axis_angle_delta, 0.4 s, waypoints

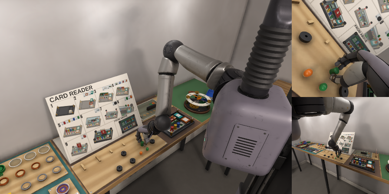R 380 -211 21, 0 0 -100, 88 -48 0, 21, tips 13 23 104, 20 56 105, 5 57 105, -8 34 55. Base. Camera 170 487 724, 25 -82 -52, -94 -32 6

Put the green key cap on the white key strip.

position: 0.0 0.0 -0.2; gripper: 1.5; thumb: 0.0 0.3 0.0; index: 0.0 -0.5 0.0; middle: 0.0 -0.4 0.0; ring: 0.0 0.0 -0.1
base: 0.0 0.0 0.0
